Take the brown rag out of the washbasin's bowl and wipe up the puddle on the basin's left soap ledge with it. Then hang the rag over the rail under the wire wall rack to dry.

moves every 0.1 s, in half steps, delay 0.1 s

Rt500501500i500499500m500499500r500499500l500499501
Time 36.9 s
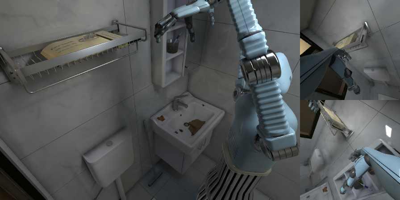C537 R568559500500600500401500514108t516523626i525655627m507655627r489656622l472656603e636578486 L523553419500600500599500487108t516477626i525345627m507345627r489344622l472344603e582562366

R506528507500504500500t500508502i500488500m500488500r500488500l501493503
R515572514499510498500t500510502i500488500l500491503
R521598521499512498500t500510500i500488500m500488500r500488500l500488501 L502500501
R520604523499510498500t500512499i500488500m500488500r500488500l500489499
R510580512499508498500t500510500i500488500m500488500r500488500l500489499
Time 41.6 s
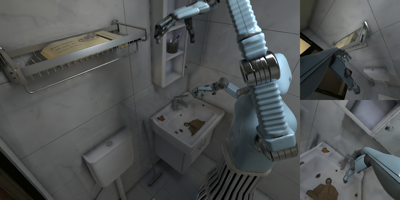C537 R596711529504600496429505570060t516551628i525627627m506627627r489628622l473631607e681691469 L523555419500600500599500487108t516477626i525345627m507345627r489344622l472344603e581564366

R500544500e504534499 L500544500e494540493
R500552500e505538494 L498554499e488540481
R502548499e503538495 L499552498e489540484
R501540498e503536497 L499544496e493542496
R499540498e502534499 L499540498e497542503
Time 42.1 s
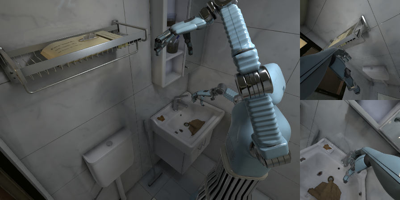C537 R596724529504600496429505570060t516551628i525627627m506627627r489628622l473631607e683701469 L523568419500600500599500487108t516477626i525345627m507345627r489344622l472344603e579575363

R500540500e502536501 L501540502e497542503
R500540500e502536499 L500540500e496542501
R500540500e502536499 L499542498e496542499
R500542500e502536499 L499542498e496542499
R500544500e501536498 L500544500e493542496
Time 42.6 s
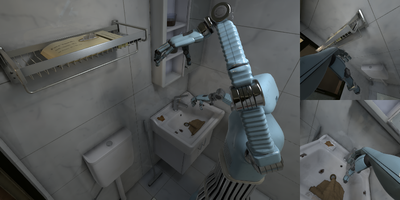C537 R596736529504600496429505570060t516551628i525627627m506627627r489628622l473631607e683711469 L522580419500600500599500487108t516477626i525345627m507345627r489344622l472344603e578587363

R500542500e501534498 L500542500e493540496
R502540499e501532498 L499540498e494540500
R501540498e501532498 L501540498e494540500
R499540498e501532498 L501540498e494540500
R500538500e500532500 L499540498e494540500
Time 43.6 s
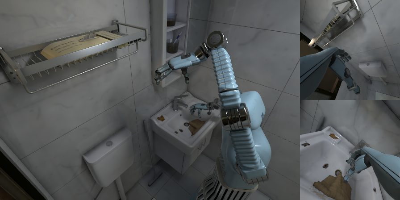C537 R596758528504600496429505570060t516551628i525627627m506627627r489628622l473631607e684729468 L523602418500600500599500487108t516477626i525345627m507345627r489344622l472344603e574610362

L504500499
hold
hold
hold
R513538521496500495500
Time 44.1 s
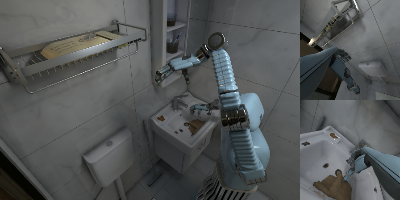C537 R596759529504600496429505570060t516551628i525627627m506627627r489628622l473631607e685729468 L523602418500600500599500487108t516477626i525345627m507345627r489344622l472344603e575611363

R523574543491500490500
R526586551488500489500
R525586549491500490500
R520584538493500492500
R514580527494500493500
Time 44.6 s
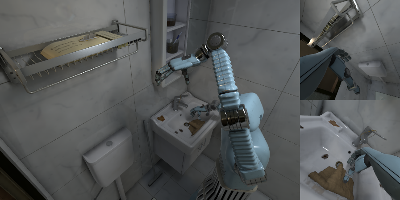C537 R600774537511599489430515569060t516551628i525627627m506627627r489628622l473631607e682730472 L523603419500600500599500487108t516477626i525345627m507345627r489344622l472344603e575611363

R509572516
R504564505
R501550498
R499538498 L499500498
R500534500
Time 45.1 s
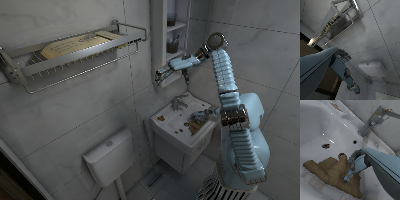C537 R603795542514598485430521568060t516551628i525627627m506627627r489628622l473631607e677736472 L523603419500600500599500487108t516477626i525345627m507345627r489344622l472344603e575611363

R500532500
R499518498
hold
hold
hold
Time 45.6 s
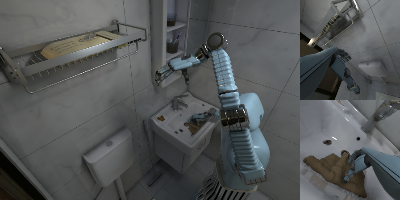C537 R603802542514598485430520569060t516551628i525627627m506627627r489628622l473631607e675738471 L523603419500600500599500487108t516477626i525345627m507345627r489344622l472344603e575611363

hold
R502504499
R502512499
R500512500
R500502500
hold
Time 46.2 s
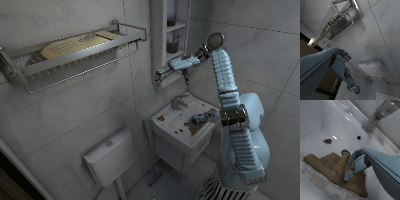C537 R603804542514598486430520569060t516551628i525627627m506627627r489628622l473631607e675739471 L523603419500600500599500487108t516477626i525345627m507345627r489344622l472344603e575611363

R500502500
hold
R499504498
Rt500505500i500495500m500495500r500495500l500496500
R500502500
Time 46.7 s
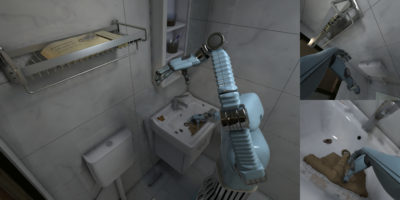C537 R603804542514598486430520569059t516551628i525627627m506627627r489628622l473630607e675739471 L523603419500600500599500487108t516477626i525345627m507345627r489344622l472344603e575611363

R500504500t500505500i500495500m500495500r500495500l500496500
Rt500504499i500495500m500495500r500495500l500496500
Rt500504499i500495500m500495500r500495500l500496500
R502502499t500505499i500495500m500495500r500495500l500496500
Rt500505499i500495500m500495500r500495500l500496500
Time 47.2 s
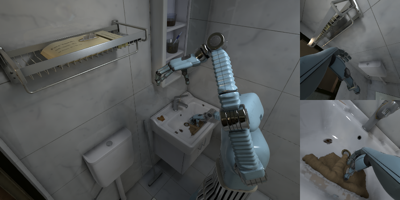C537 R603805542514598486430520569041t517560627i525618627m506618627r489619622l473623606e675739471 L523603418500600500599500487108t516477626i525345627m507345627r489344622l472344603e575611363

R500502500t500505499i500495500m500495500r500495500l500496500
R499502498t500505500i500495501m500495500r500495500l500495500
R499502498t499505502i500495501m500495500r500495500l500495500
Rt499505500i500495501m500495500r500495500l500495500
R500504500t500505499i500495500m500495500r500495500l500495500
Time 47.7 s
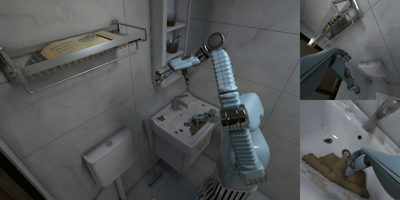C537 R603805542514598486430520569024t516570628i525610627m506610627r489611622l472616606e675739471 L523603418500600500599500487108t516477626i525345627m507345627r489344622l472344603e575611363

Ri500495500m500495500r500495500l500495500
Ri500495500m500495500r500495500l500495500
R502502499i500495501m500495500r500495500l500495500
Ri500495500m500495500r500495500l500495500
R502502499t500500499i500495500m500495500r500495500l500495500
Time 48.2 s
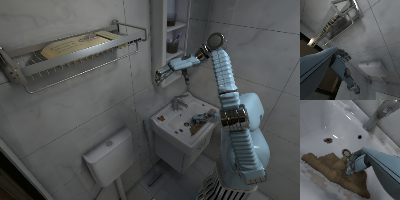C537 R603805542514598486430520569010t517575627i525602627m506602627r489603623l472607606e674739471 L523603419500600500599500487108t516477626i525345627m507345627r489344622l472344603e575611363

R500504500t500505499i500495500m500495500r500495500l500495500
Ri500495500m500495500r500495500l500495500
Ri500495500m500495500r500495500l500495500
R501504498t500501500i500495500m500495500r500495500l500495500
Rt500493502i500494500m500495500r500495500l500495500
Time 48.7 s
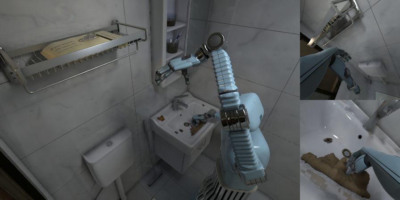C537 R603806542514598486430520569002t516577627i525596627m506595628r489595623l472599606e674740471 L523603419500600500599500487108t516477626i525345627m507345627r489344622l472344603e575611363

Rt500498501i499498500m500500499r500496500l500494500
Rt501512497i499496499m500498499
R500504500t502521493i498493497m500496498
Rt502523491i498490496m500494498
hold
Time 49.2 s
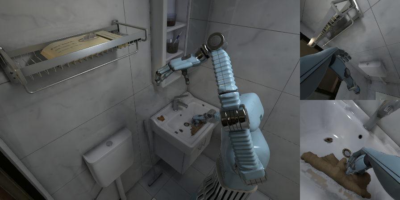C537 R603806542514598486430520569000t516577627i525592627m507593627r489590623l472593606e674740471 L523603418500600500599500487108t516477626i525345627m507345627r489344622l472344603e575611363

hold
Rm499493498
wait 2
Rt502516494i497493498m499496499r500503501l500503501
R494502502t501499500i500509501m500511501r500512502l499514503
R490502503t500481502i501523502m500527501r500528501l498526501
R490502503t501474501i502532501r500532499l501530499
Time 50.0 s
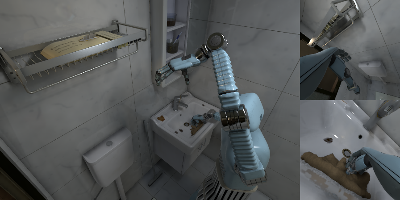C537 R603806542514598486430520569000t516578627i525594627m506596627r489595624l472598608e674740471 L523603418500600500599500487108t516477626i525345627m507345627r489344622l472344603e575611363

R492504502499500498500t501478501i499531500m499520501
R492508502t500485499i497526498m499520498r500511498l502512498
R490510503t499495500i497519499m499517498
R490510501t500500498i498514499m500512498
R492510500t500503498i500508500
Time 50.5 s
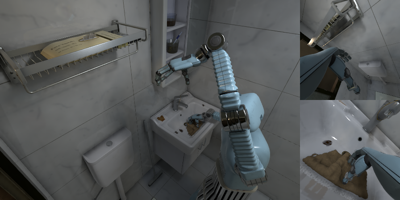C537 R600805543514598486430519569067t516548629i523631625m506632626r489628622l473630607e672741472 L523603418500600500599500487108t516477626i525345627m507345627r489344622l472344603e575611363

R492512500i501504501m501501500
R492510500i501501502m501498501
R492510500i501500502m501496501
R492510500i502498502m500495501
R492510500i502498502m500495501
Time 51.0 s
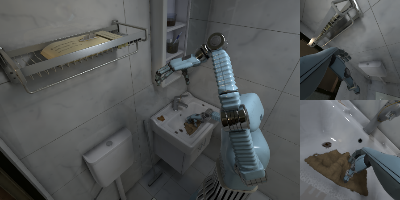C537 R597805544513598487430519569066t516552628i523634626m507634626r489628622l473631607e671742473 L523603418500600500599500487108t516477626i525345627m507345627r489344622l472344603e575611363

R492510500i502498502m500496501
R491510498i501498502m500497501
R491508498i501499502
R489506499m500499500
R489504499i501501501
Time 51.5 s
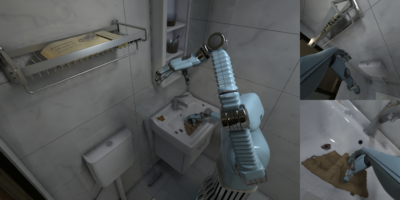C537 R595804545513598487430519569059t516552628i525628628m506628628r489628622l473631607e669742475 L523603418500600500599500487108t516477626i525345627m507345627r489344622l472344603e575611363

R490504501
R492504500
Ri500502500
hold
hold
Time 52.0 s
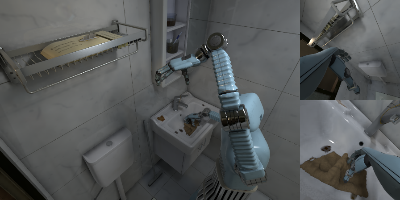C537 R592804545514598486430520569059t516552628i525627628m506627627r489628622l473631607e667743476 L523603418500600500599500487108t516477626i525345627m507345627r489344622l472344603e575611363

R502506499502498501500i500502500
R503506497508496506500
R507508496512494511500
R508508498512492513500i500502500
R506506498509494510500
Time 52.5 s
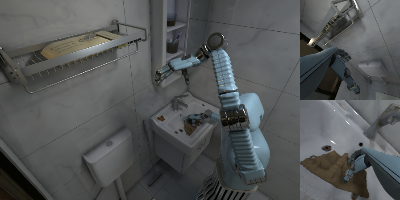C537 R593805545508599493427511567059t516552628i525627628m506627627r489628622l473631607e669743473 L523603418500600500599500487108t516477626i525345627m507345627r489344622l472344603e575611363

R504506499507496508500
R502504499506496505500i500501500
R502504499
R502504499500500500500t500505500i500496500m500495500r500495500l500496499
Ri500495500
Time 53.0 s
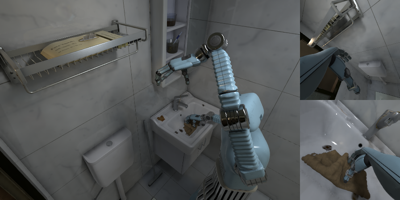C537 R593806545503600498424503565059t516552628i525628627m506627627r489628622l473630607e672743470 L523603418500600500599500487108t516477626i525345627m507345627r489344622l472344603e575611363

R500504500t500505500i500495500m500495500r500495500l500496500
Rt500504500i500495500m500495500r500495500l500495500
Rt500504499i500495500m500495500r500495500l500495500
R501504498t500504499i500495500m500495500r500495500l500495500
Rt500504500i500495501m500495500r500495500l500495500
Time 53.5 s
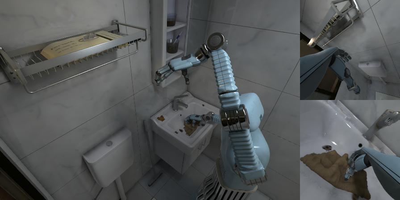C537 R593806545502600498424503565044t516559627i525621627m506618627r489619622l473622606e671743470 L523603418500600500599500487108t516477626i525345627m507345627r489344622l472344603e575611363

R502504499t500505500i500495501m500495500r500495500l500495500
Ri500495501m500495500r500495500l500495500
Rt500503499i500495500m500495500r500495500l500495500
Rt500504500i500495500m500495500r500495500l500495500
Rt500508500i500495500m500495500r500495500l500495500
